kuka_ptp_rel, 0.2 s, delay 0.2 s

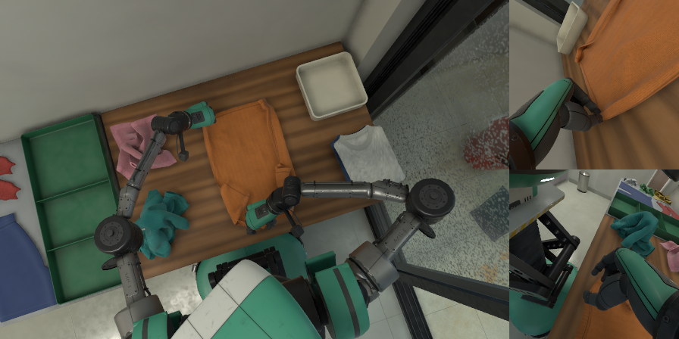R joints 110 69 -118 139 113 -48 -29, 247 -92 79, -31 0 -95, 2 100 -1, 20, tips 15 23 124, 15 71 126, 6 44 74, -10 41 66, -22 39 60. L joints 87 13 -90 52 108 -47 -70, 657 -26 27, 30 -1 -95, 1 100 -1, 0, tips 14 -36 126, 17 -51 125, 6 -45 65, -10 -42 57, -22 -41 52. Torso joints 205. Base. Camera 262 -72 1164, 16 -5 -99, -31 -95 0

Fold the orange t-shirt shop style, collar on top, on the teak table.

R: PTP_REL {A1 2.04, A2 -0.77, A3 -0.95, A4 -0.35, A5 -6.97, A6 2.60, A7 9.50}
R: GRIP(9.3)
R: SET_thumb({thumb_x 1.1, thumb_y 7.4, thumb_z -1.0})
R: SET_index({index_x 1.1, index_y -8.1, index_z -1.5})
R: SET_ring({ring_x 0.0, ring_y 0.0, ring_z -1.1})
R: SET_little({little_x 0.8, little_y 0.0, little_z -1.0})
L: PTP_REL {A1 0.02, A2 0.02, A3 -0.03, A4 0.08, A5 -0.03, A6 0.02, A7 0.07}
